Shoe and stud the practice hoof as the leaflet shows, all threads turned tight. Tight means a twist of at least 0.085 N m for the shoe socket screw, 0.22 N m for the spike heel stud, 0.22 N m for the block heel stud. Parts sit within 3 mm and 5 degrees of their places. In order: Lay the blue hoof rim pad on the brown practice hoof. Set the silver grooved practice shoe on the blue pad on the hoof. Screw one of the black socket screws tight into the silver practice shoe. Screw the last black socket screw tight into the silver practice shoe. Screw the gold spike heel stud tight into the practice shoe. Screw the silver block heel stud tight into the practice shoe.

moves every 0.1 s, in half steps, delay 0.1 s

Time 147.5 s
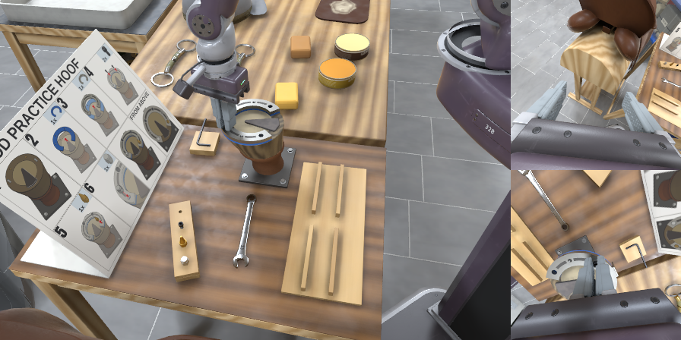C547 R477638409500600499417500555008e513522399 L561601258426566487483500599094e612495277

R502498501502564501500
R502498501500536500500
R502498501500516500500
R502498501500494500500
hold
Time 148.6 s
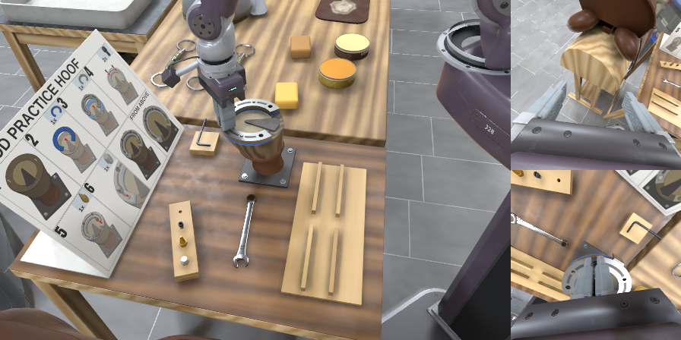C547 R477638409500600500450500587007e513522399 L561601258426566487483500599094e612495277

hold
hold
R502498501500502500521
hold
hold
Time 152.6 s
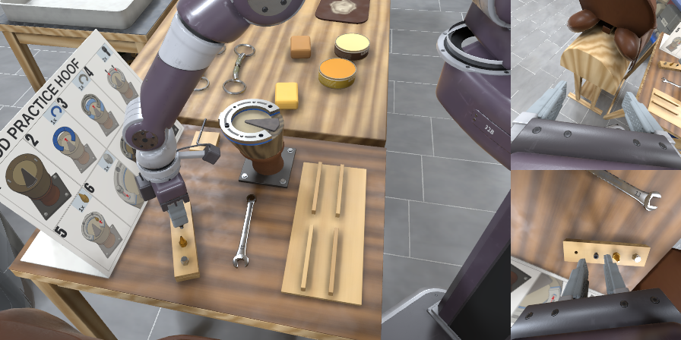C547 R453659367500600500545500411028e501551373 L561601258426566487483500599094e612495277

R500528500
R502514501
hold
R502498499
R502498499
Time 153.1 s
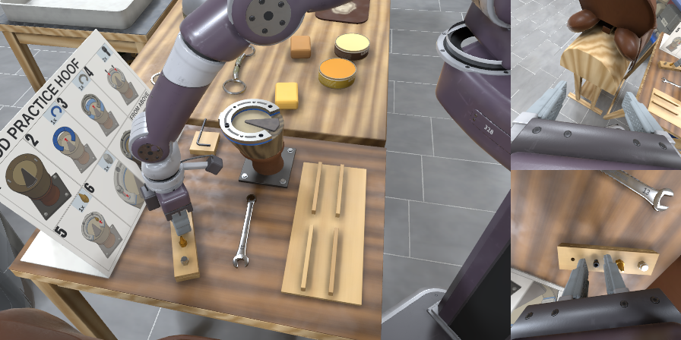C547 R454665368500600500545500411028e500556373 L561601258426566487483500599094e612495277

hold
hold
R502498501500500500472
hold
hold
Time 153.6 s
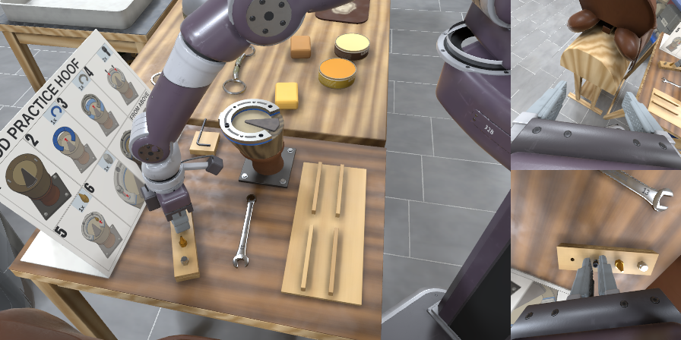C547 R454665367500600500545500411008e500556373 L561601258426566487483500599094e612495277

hold
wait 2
R502474501500486500500
R505450506500468500500
R514434525501448498500
R524426547501434498500
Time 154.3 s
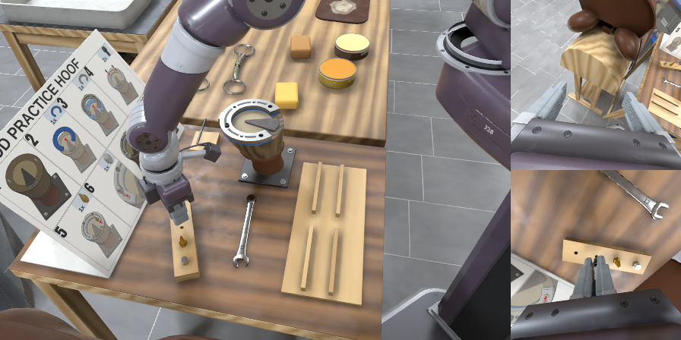C547 R454659369499600500560500420008e501551373 L561601258426566487483500599094e612495277

R533426564501428498500
R535430573501428498500
R536434575501426498500
R537436573501426498500
R538438576501428498500
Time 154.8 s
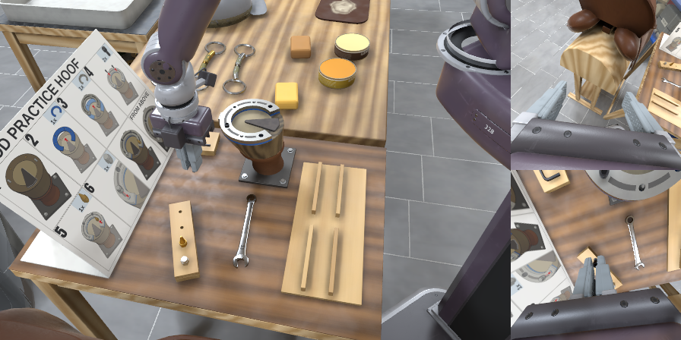C547 R462640387499600500597501476008e506530384 L561601258426566487483500599094e612495277

R541446581501428498500
R543462588499426498500
R544480590499426498500
R544494590500428500500
R543500588500430500500
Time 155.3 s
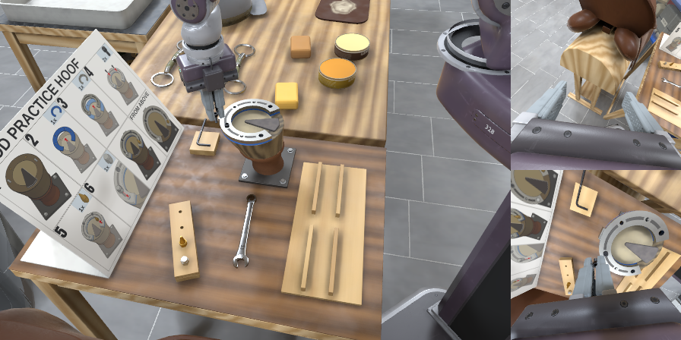C547 R473630410500600499590500544008e514518397 L561601258426566487483500599094e612495276

R537500573502442501500
R527500552502458501500
R515500527500478500500
hold
hold
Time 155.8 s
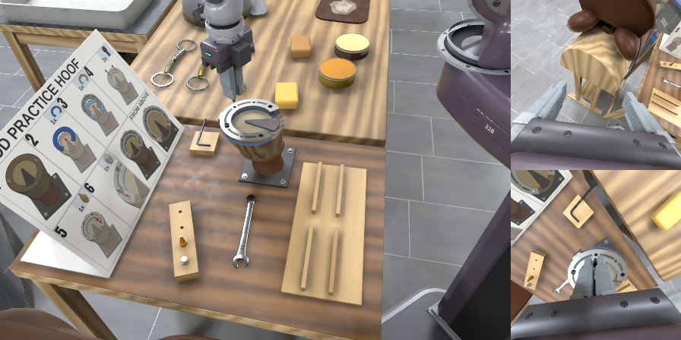C547 R480630424500600499566501575008e518518408 L561601258426566487483500599094e612495277

hold
hold
hold
R502496499
hold
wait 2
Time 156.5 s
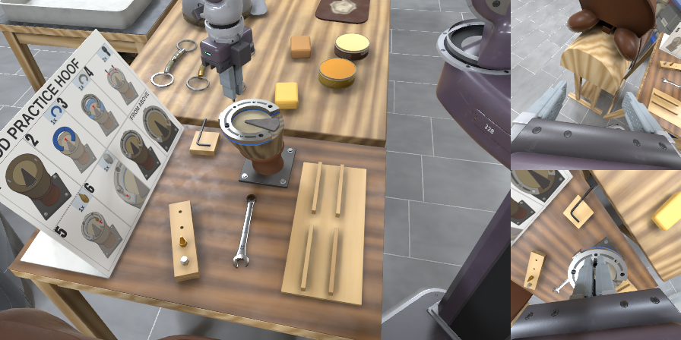C547 R480630424500600499566500575008e518517408 L561601258426566487483500599094e612495277

R502502499
R502506499502500501500
R502508501
R502508501
R502508501501500502500
R502510501
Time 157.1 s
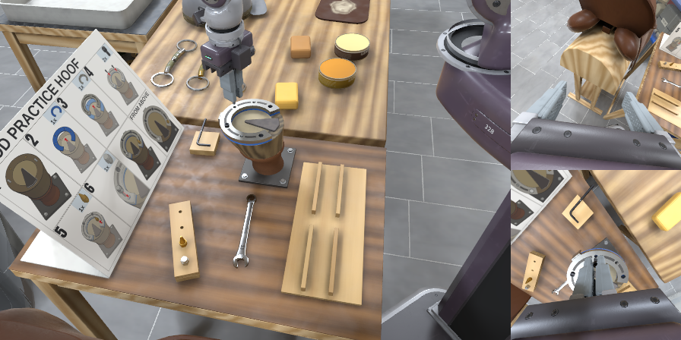C547 R480632424500600500566500575008e518519408 L561601258426566487483500599094e612495277

R504510501
R502510501
R501508498
R502508499
R502508499
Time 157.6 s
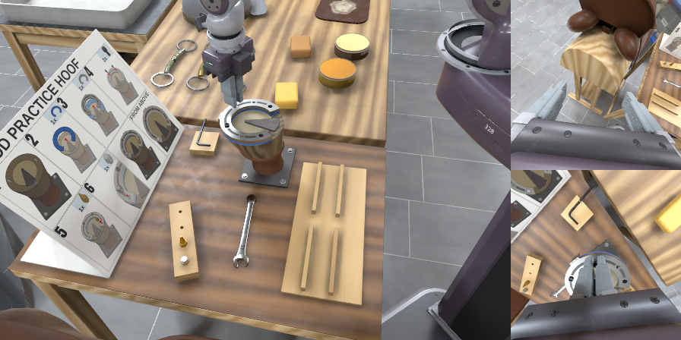C547 R480635425499600501566500575008e517521408 L561601258426566487483500599094e612495277

R502508499
R502506499
hold
hold
R501498498500518500500
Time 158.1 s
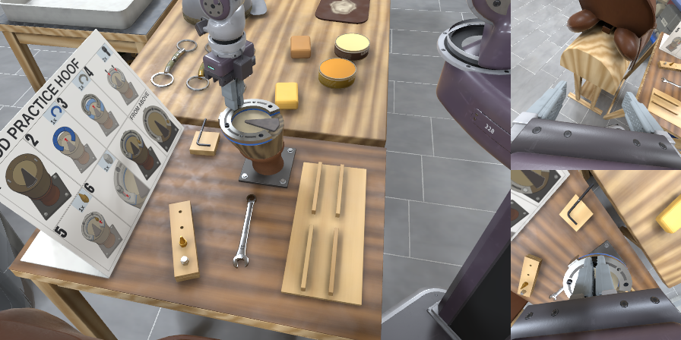C547 R480637425499600501566500575008e516523408 L561601258426566487483500599094e612495277

R501498498500542500500
R501498498499572502500
R501498498499596502500
R501498498500606500500
R501498498499608502500
